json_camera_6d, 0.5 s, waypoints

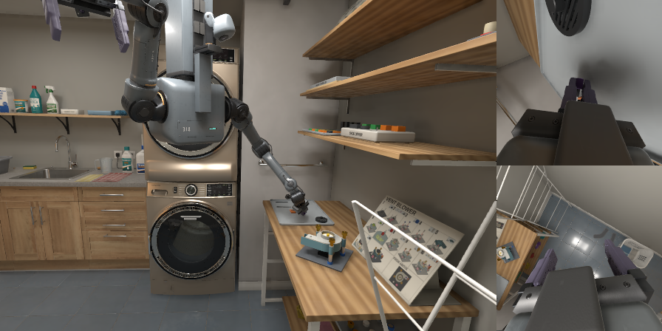R -276 -228 452, 27 95 -13, -72 11 -68, 94. L 350 296 1622, 33 55 77, -72 67 -17, 14. Base. Camera 1515, 3 -98 -19
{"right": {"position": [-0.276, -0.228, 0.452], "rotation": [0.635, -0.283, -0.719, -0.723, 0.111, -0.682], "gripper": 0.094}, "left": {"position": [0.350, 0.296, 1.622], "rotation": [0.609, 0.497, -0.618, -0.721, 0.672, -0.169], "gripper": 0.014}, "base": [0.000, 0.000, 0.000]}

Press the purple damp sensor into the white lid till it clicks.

{"right": {"position": [-0.276, -0.228, 0.452], "rotation": [0.635, -0.283, -0.719, -0.723, 0.110, -0.682], "gripper": 0.094}, "left": {"position": [0.347, 0.295, 1.619], "rotation": [0.943, -0.174, -0.282, -0.053, 0.761, -0.647], "gripper": 0.000}, "base": [0.000, 0.000, 0.000]}
